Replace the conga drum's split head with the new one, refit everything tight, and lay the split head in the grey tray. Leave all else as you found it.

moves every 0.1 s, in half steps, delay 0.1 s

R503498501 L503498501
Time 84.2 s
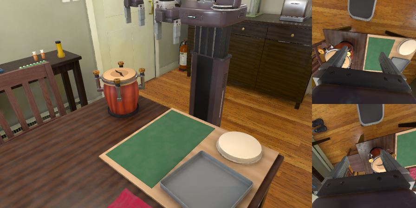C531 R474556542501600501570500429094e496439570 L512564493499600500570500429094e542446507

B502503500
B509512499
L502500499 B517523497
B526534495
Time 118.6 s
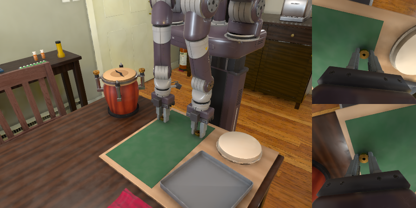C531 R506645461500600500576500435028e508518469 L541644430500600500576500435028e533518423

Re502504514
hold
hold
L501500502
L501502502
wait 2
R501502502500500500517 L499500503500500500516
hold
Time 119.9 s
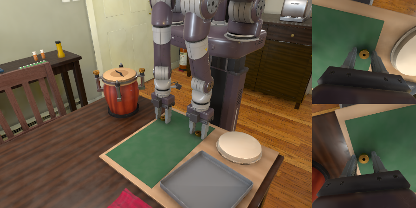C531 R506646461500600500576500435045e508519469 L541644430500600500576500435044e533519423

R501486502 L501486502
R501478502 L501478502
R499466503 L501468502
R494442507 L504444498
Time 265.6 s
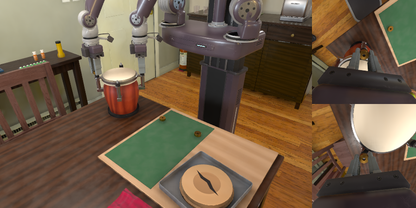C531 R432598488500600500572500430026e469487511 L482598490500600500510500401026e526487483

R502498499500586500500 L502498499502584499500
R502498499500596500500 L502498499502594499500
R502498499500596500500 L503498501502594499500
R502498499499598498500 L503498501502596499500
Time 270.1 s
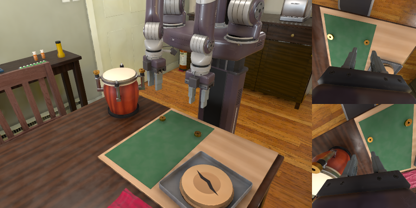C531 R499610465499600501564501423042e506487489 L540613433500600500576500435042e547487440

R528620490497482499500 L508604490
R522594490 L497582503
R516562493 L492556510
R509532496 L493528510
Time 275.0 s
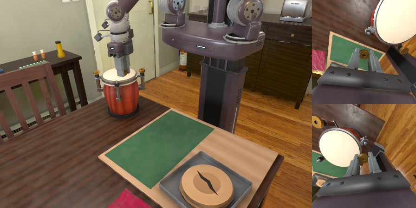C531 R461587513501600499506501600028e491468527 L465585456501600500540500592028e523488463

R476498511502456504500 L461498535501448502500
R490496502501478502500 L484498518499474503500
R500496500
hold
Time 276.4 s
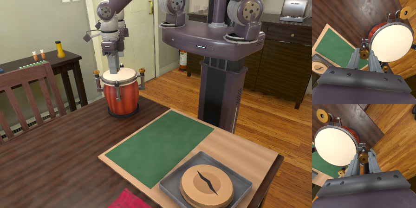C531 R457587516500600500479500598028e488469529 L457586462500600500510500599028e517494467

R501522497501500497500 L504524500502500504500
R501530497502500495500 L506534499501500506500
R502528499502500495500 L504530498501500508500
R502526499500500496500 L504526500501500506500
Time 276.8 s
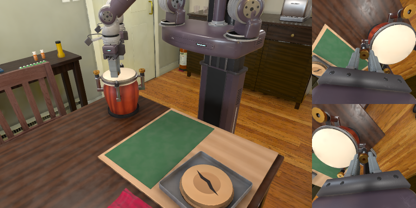C531 R456591515503600501479500598028e483471526 L458590462498600500510500599028e516494467

R504522500 L504520500
R505512502 L501512502
R507504501 L498506501
R504508500500500504500 L500510500500500496500
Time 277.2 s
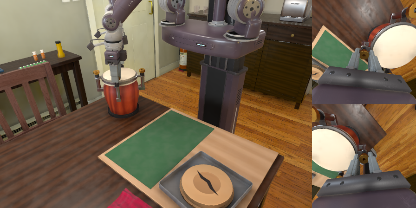C531 R456596515505600501479500598028e479474525 L457595462495600501510500599028e516496467

R502512499498500510500 L504510498500500491500
R502508499498500510500 L506508499499500492500
L504504500
hold
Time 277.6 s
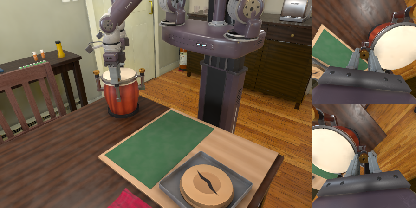C531 R457598515501600500479500598028e479475525 L457596462499600500510500599028e514499467

hold
R502502499500550500500 L504504500499550498500
R502502499500600500500 L504504500500600500500
R503502501497622499500 L504504500500624500500
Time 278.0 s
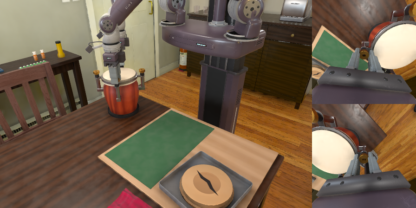C531 R457598515500600500491500600028e479475524 L457596462499600500522500597028e514500467

R503504501497624499500 L504504500500626500500
R503502501498626501500 L504504500500626500500
R502502499498626501500 L503504501500624500500
R504502498498628501500 L503504501502626499500
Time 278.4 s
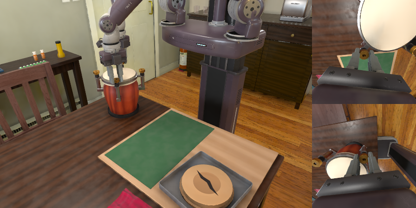C531 R457598515500600500571500570028e479475524 L457597462500600500590500544028e514500467

R504502498498626501500 L503504501502626499500
R504502498497626499500 L503504501503626501500
R504502498497626499500 L503504501503626501500
R504502498498628501500 L503504501502628499500
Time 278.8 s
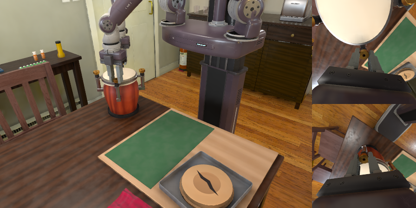C531 R457598515500600500599500488028e479475524 L457597462500600500591500458028e514500467

R504502498497626499500 L503504501502626499500
R504504498497626499500 L503504501503626501500
R504502498497626499500 L503504501503626501500
R503502497497626499500 L503504501503626501500
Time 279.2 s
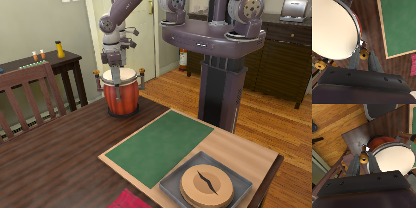C531 R457598515500600501552501415028e479475524 L458597462500600500523500403028e514500467

R503502497497626499500e503506501 L503504501503626501500e499500498
R501502497496626500500 L503504501502626499500
R501502497496626502500 L503504501502626499500
R501502497498626501500 L503504501502626499500
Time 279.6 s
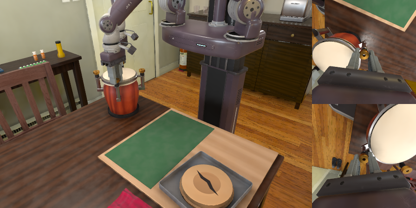C531 R457598515500600501466501406028e479475524 L458597462500600499438499421028e514500467

R501502497496626502500 L503504501502626499500
R501502497496626502500 L503504501502626499500
R502502499496626502500 L503504501502626499500
R502502499498626501500 L503504501502626499500
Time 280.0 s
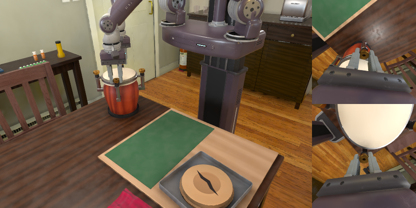C531 R457598515500600501405500469028e479475524 L457597462499600499400499500028e514499467

R502502499498626501500 L503504501502626499500
R502502499498628501500 L504504500502626499500
R502502499498618501500 L504504500502618499500
R502502499498576501500 L504504500502576499500
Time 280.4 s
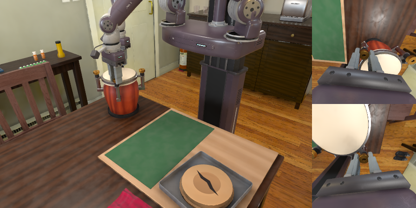C531 R457598515500600500417500555028e479475524 L457597462499600500437500578028e514499467

L504504500501532497500
R502502499500506500500
hold
L504504500500500500500
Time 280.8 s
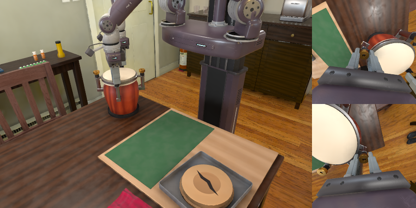C531 R457598515500600500439500579028e479475524 L457597462500600500467500595028e514500467

hold
hold
R502504499500496500511 L504504500500496500510
R502504499500484500500 L504504500500484500500
R502502499500444500500 L503502501500444500500
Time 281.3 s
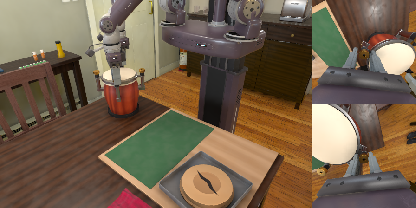C531 R457598515500600500439500579029e479475524 L458597462500600500466500594038e514500467

R503498501500404500500 L503498501500402500500
R504496500500382500500 L504496500500380500500
R504496500501376502500 L504496500499376498500
R504498500501374502500 L502498499499376498500
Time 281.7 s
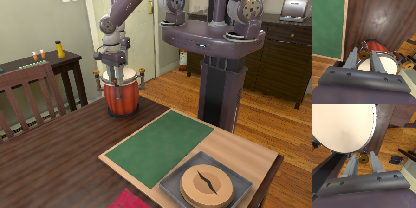C531 R456599515500600500402500521039e479475524 L458597462500600500413500550038e514500467

R502498499502376499500 L502498499498378501500
R502498499502376499500 L502498499498376501500
R502498499501376502500 L503498501500376500500
R503498501501376502500 L504498500500376500500
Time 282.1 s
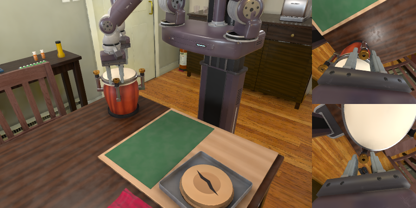C531 R456599515500600500416500446039e479475524 L457597462500600500403500475038e514500467

R503498501502376499500 L504498500499376498500
R503498501502376499500 L503498501499376498500
R502498499501376502500 L502498499500376500500
R502498499501376502500 L502496499500376500500
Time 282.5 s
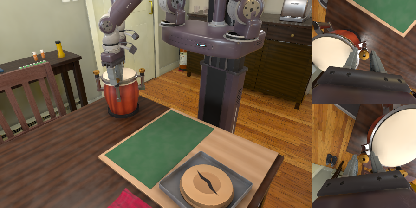C531 R456599515500600500501500400039e478475524 L457597462500600500470500405038e513500467

R504498500503378501500 L504496500500376500500
R504498500502378499500 L503498501498376501500
R503498501502376499500 L503498501497376499500
R503498501501376502500 L502498499500376500500
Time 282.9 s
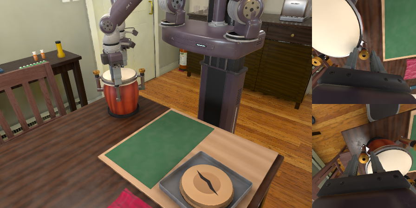C531 R457598515500600500578500437039e478475524 L458597462500600500555500416038e514499467

R502498499501376502500 L502498499500376500500
R504496498501376502500 L504498498500376500500
R502496499503376501500 L504496500500376500500
R503498501503376501500 L503496501500376500500
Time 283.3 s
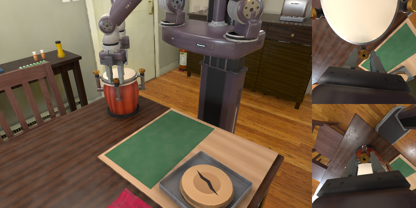C531 R457598515500600500599500511039e478475524 L457597462500600500598500480038e514500467

R503498501500376500500 L503498501498376501500
R503498501500376500500 L502498499497376499500
R503498501501376502500 L503498501499376498500
R504498498501374502500 L502498499500376500500
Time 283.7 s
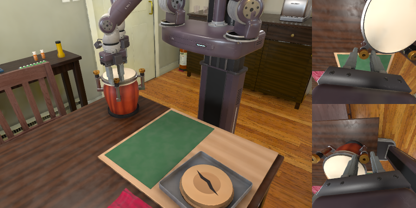C531 R456598515500600500545500589039e478475524 L457597462500600500570500572038e514499467

R504498498503384501500 L504498498498384501500
R502498499501426502500 L504498500498426501500
R503498501500472500500 L503498501500472500500
hold
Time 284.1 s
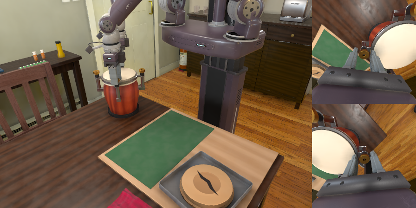C531 R456598515500600500481500598039e478475524 L458597462500600500513500599038e514499467

R502498499500500500500
hold
hold
hold
hold
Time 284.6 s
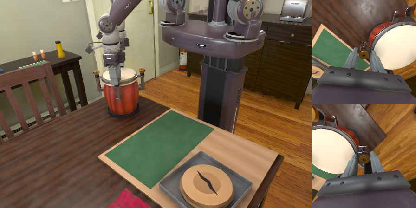C531 R456598515500600500479500598039e478475524 L457597462500600500511500599038e514499467

hold
L504496500
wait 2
L503498501
hold
R503498501500500500462 L503498501500500500462
hold
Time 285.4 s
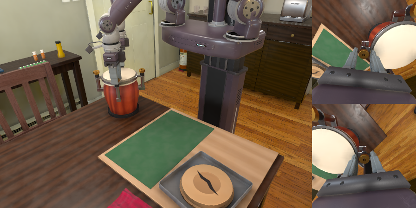C531 R456598515500600500479500598039e478475524 L458596462500600500511500599038e514499467

hold
hold
R504498498500528500500 L503498501501526502500
R504498498500576500500 L503498501501574502500
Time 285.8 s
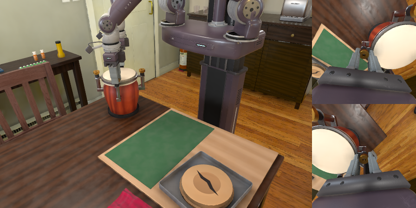C531 R456598515500600500481500598027e478475524 L458596462500600500512500599027e514499467

R504498498498610501500 L503498501501610502500
R504498498498622501500 L503498501501624502500
R504498498498626501500 L503498501501626502500
R504498498497626499500 L503498501501626502500
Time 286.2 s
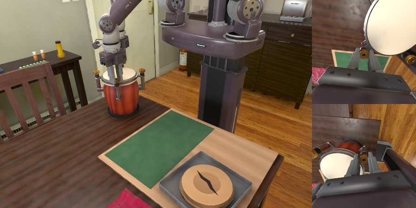C531 R456598515500600500545500590027e478475524 L458596462500600500570500571027e514499467

R503498497497626499500 L503498501503626501500
R503498497498626501500 L503498501503626501500
R503498497498626501500 L503498503503624501500
R501498497498626501500 L503498503501626502500
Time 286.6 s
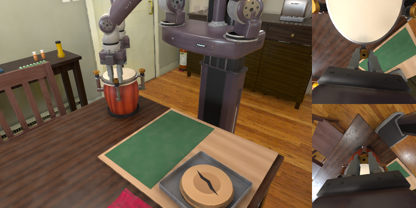C531 R457598516500600501600499510027e478475524 L457597462500600500598500478027e514499467

R500498496498626501500 L503498503503626501500
R500498496496626502500 L505498502503626501500
R500498496496626502500 L504498500502624499500
R500498496498626501500 L503498501502624499500
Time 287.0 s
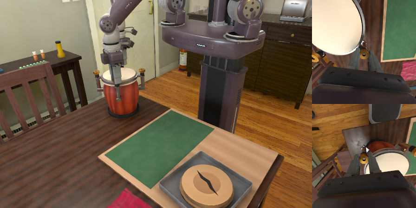C531 R457598515501600500570500428027e478475524 L457597462500600499543500410027e514499467

R499498498498626501500 L503498501502626499500
R499498498498626501500 L503498501502624499500
R499498498498626501500 L503498501502624499500
R499498498498626501500 L503498501502626499500
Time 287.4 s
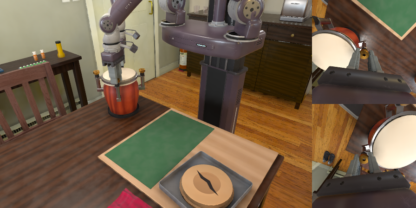C531 R457598515501600501487501401027e478475524 L458597462500600499457499410027e514499467

R499498498498626501500 L503498501502626499500
R500498500498624501500 L503498501502624499500
R500498500498624501500 L503498501502624499500
R500498500498626501500 L503500501502626499500
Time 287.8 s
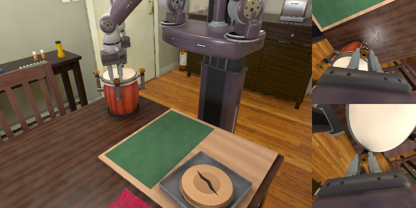C531 R457598515501600501414501449027e477475524 L458597462500600500403499478027e514499467

R501498502499626503500 L503498501500626500500
R503498501499624503500 L503498501500624500500
R503498501499626503500 L503498501500626500500
R503498501499626503500 L503500501501626502500
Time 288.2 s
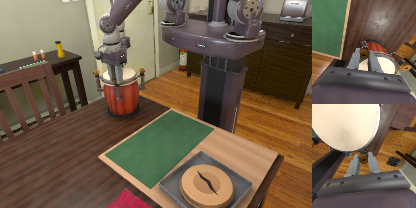C531 R456598515501600500406501535027e477475524 L458597462500600500422500562027e514499467

R503498501499598503500 L503498501501598502500
R503498501499550503500 L503498501501550502500
hold
hold
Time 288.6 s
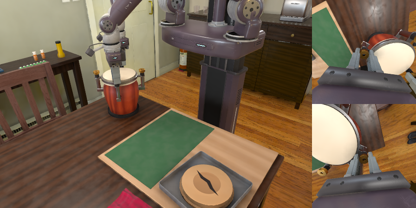C531 R456598515500600500439500580027e477475524 L458597462500600500467500594027e514499467

hold
R504498500500494500511 L503498501502496499512
R504498500500484500500 L503498501500484500500
R502498499501444502500 L503498501500444500500
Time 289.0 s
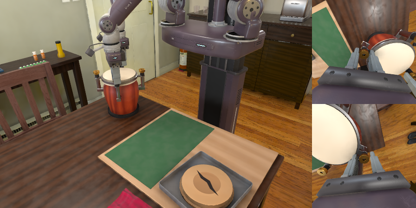C531 R456598515500600500439501579037e477475524 L458597462500600500466500594031e514499467

R502498499501402502500 L504500498500402500500
R502498499501380502500 L504500498500380500500
R502498499501376502500 L502498499500376500500
R503498501501376502500 L503498501500376500500
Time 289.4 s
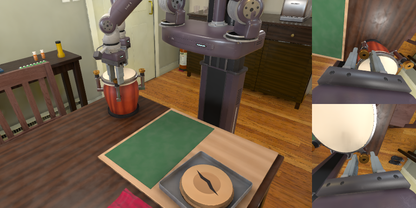C531 R456598515500600500402500521038e477475524 L458597462500600500413500550039e514499467

R503498501503376501500 L503498501498376501500
R503498501503378501500 L504498500497376499500
R504498500502378499500 L502498499499376498500
R504498500500376500500 L502498499500378500500
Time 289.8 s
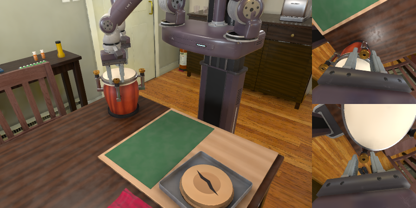C531 R456598515500600500422500437038e478475524 L458597462500600500407500464039e514499467

R502498499500374500500 L502498499500376500500
R502496499503376501500 L504498500500376500500
R504496500503376501500 L504498500500376500500
R504498500500378500500 L504498500500376500500
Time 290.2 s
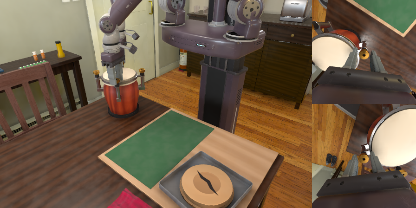C531 R456598515500600500490500401038e477475524 L458597462500600500459500409039e514499467

R503498501500378500500 L503498501499376498500
R503498501503376501500 L502498499499376498500
R503498501503376501500 L502498499498378501500
R504498500501376502500 L502498499498376501500
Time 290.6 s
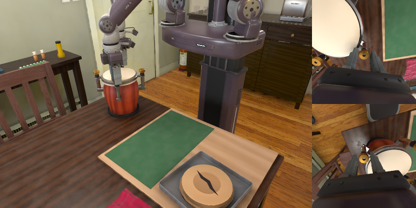C531 R457598515500600500578500438038e477474524 L458597462500600500555500417039e514499467

R503498501501376502500 L503498501500376500500
R502498499501376502500 L503498501500376500500
R502498499502376499500 L504498500500376500500
R502498499503376501500 L503498501500378500500
